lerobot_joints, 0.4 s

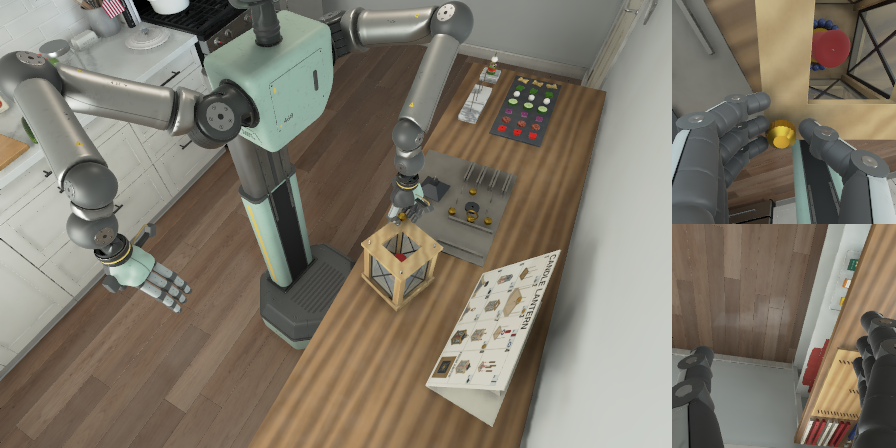R joints 40 138 -50 121 -71 30 67, 202 -592 424, 1 0 -100, 91 41 1, 126, tips 0 -75 145, 23 74 147, 0 74 147, -23 74 147. L joints 110 10 -126 109 -54 9 -102, 459 40 221, 1 0 -100, -29 -96 -1, 26, tips 0 23 145, 23 -21 147, 0 -21 147, -23 -21 146. Torso joints 931. Base. Camera 810 -639 1188, -41 44 -80, 78 62 -6
{"right_j1.pos": 40.3, "right_j2.pos": 138.4, "right_j3.pos": -49.7, "right_j4.pos": 121.3, "right_j5.pos": -71.3, "right_j6.pos": 30.1, "right_j7.pos": 67.1, "right_grip.pos": 100, "right_thumb_x.pos": 0.0, "right_thumb_y.pos": -75.3, "right_thumb_z.pos": 145.1, "right_index_x.pos": 23.0, "right_index_y.pos": 73.7, "right_index_z.pos": 146.7, "right_middle_x.pos": 0.0, "right_middle_y.pos": 73.7, "right_middle_z.pos": 146.7, "right_ring_x.pos": -23.0, "right_ring_y.pos": 73.7, "right_ring_z.pos": 146.7, "left_j1.pos": 110.3, "left_j2.pos": 10.4, "left_j3.pos": -125.6, "left_j4.pos": 108.5, "left_j5.pos": -54.2, "left_j6.pos": 8.8, "left_j7.pos": -102.2, "left_grip.pos": 21, "left_thumb_x.pos": 0.0, "left_thumb_y.pos": 22.7, "left_thumb_z.pos": 144.6, "left_index_x.pos": 23.0, "left_index_y.pos": -20.7, "left_index_z.pos": 146.6, "left_middle_x.pos": 0.0, "left_middle_y.pos": -21.3, "left_middle_z.pos": 146.9, "left_ring_x.pos": -23.0, "left_ring_y.pos": -21.0, "left_ring_z.pos": 146.5, "t1.pos": 930.7, "forward.pos": 0.0, "left.pos": 0.0, "turn_left.pos": 0.0}

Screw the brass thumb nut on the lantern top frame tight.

{"right_j1.pos": 40.4, "right_j2.pos": 138.3, "right_j3.pos": -49.8, "right_j4.pos": 121.4, "right_j5.pos": -71.3, "right_j6.pos": 30.0, "right_j7.pos": 67.1, "right_grip.pos": 100, "right_thumb_x.pos": 0.0, "right_thumb_y.pos": -75.3, "right_thumb_z.pos": 145.1, "right_index_x.pos": 23.0, "right_index_y.pos": 73.6, "right_index_z.pos": 146.8, "right_middle_x.pos": 0.0, "right_middle_y.pos": 73.6, "right_middle_z.pos": 146.8, "right_ring_x.pos": -23.0, "right_ring_y.pos": 73.6, "right_ring_z.pos": 146.8, "left_j1.pos": 104.9, "left_j2.pos": 14.9, "left_j3.pos": -118.8, "left_j4.pos": 108.3, "left_j5.pos": -62.0, "left_j6.pos": 5.5, "left_j7.pos": -49.9, "left_grip.pos": 21, "left_thumb_x.pos": 0.0, "left_thumb_y.pos": 23.5, "left_thumb_z.pos": 144.6, "left_index_x.pos": 23.0, "left_index_y.pos": -20.8, "left_index_z.pos": 146.5, "left_middle_x.pos": 0.0, "left_middle_y.pos": -21.6, "left_middle_z.pos": 146.5, "left_ring_x.pos": -23.0, "left_ring_y.pos": -21.5, "left_ring_z.pos": 146.5, "t1.pos": 931.6, "forward.pos": 0.2, "left.pos": 0.1, "turn_left.pos": 0.0}
